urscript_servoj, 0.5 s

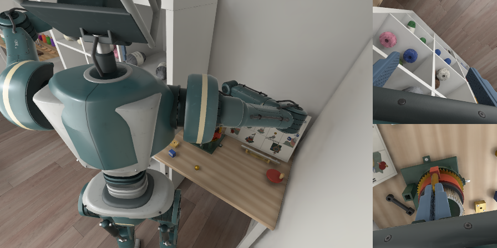R joints 46 71 -60 108 73 -83 -25, 397 -364 192, 0 -1 -100, -86 50 -1, 4. L joints 113 37 -98 83 107 -98 46, 508 205 457, 0 0 -100, 0 100 0, 110. Torso joints 504. Base. Camera -343 -182 801, 76 0 -65, 6 -100 6
servoj([0.7985, 1.2320, -1.0425, 1.8794, 1.2744, -1.4456, -0.4425]) # right
rq_move(247) # right
servoj([1.9712, 0.6543, -1.7154, 1.4521, 1.8736, -1.7091, 0.7961]) # left
rq_move(0) # left
set_torso([0.504])
set_base([0.000, 0.000, 0.0000])

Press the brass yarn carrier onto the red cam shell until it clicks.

servoj([0.7653, 1.2093, -1.0628, 1.8355, 1.2552, -1.3954, -0.4600]) # right
rq_move(255) # right
servoj([1.9696, 0.6409, -1.7159, 1.4336, 1.8744, -1.7128, 0.7910]) # left
set_torso([0.503])
set_base([0.000, 0.000, 0.0001])
